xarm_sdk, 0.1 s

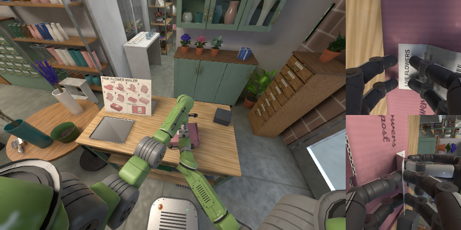R 509 -22 115, 91 9 -41, 40 4 91, 0, tips 18 -5 145, 18 6 146, -18 6 146, -18 -5 147. L 595 -13 94, 12 1 -99, -99 -9 -12, 14, tips 18 15 146, 18 -16 147, -18 -15 147, -18 15 147. Base. Camera 110 7 769, 65 6 -76, 9 -100 0
right.set_servo_cartesian([508.6, -21.8, 115.5, 113.9, -0.1, 95.6])
right.set_gripper_position(0)
right.move_thumb(18.5, -5.3, 145.2)
right.move_index(18.4, 5.5, 146.0)
right.move_middle(-18.4, 5.9, 146.5)
right.move_ring(-18.4, -4.6, 146.8)
left.set_servo_cartesian([594.9, -13.3, 93.9, -172.9, 0.1, -84.5])
left.set_gripper_position(98)
left.move_thumb(18.0, 14.9, 146.1)
left.move_index(18.4, -15.6, 146.6)
left.move_middle(-18.4, -14.9, 146.5)
left.move_ring(-18.4, 14.9, 146.5)
base.move(0.0, 0.0, 0.0)

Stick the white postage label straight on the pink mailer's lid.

right.set_servo_cartesian([508.5, -21.9, 115.8, 113.9, -0.1, 95.6])
right.set_gripper_position(2)
right.move_thumb(18.5, 7.8, 138.2)
right.move_index(18.4, -17.9, 132.8)
right.move_middle(-18.4, -19.0, 132.4)
right.move_ring(-18.4, 21.3, 131.3)
left.set_servo_cartesian([594.4, -12.8, 86.4, -172.8, 0.0, -84.5])
left.set_gripper_position(101)
left.move_thumb(18.1, 15.4, 146.4)
left.move_index(18.4, -15.7, 146.5)
left.move_middle(-18.4, -14.8, 146.4)
left.move_ring(-18.4, 15.3, 146.7)
base.move(0.1, 0.2, 0.0)
